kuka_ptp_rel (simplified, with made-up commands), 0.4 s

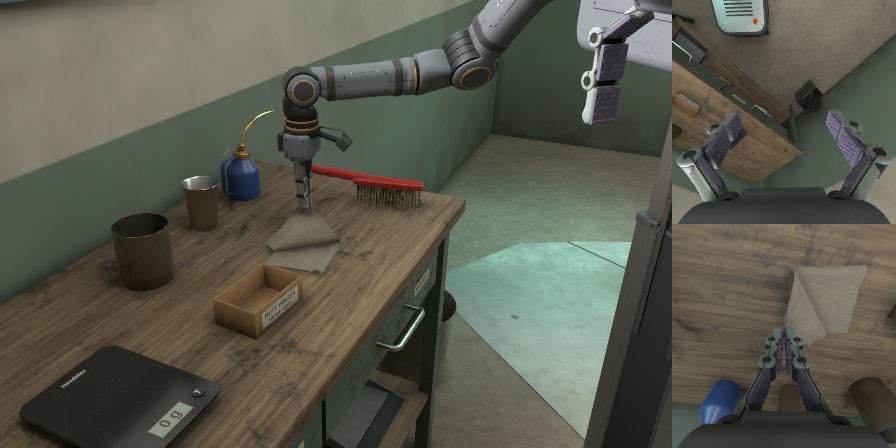R joints 7 36 77 36 -87 31, 449 -448 91, 0 0 -100, 61 79 0, 2. L joints -3 132 120 126 -68 24, 402 337 455, 0 0 -100, 0 100 0, 106. Torso joints 873. Camera 742 658 599, -28 -85 -44, -95 31 0

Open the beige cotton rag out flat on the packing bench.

R: PTP_REL {A1 -12.14, A2 7.40, A3 1.76, A4 8.93, A5 9.78, A6 19.12}
R: GRIP(0.3)
L: PTP_REL {A1 -0.11, A2 0.09, A3 -0.09, A4 0.08, A5 0.07, A6 -0.09}
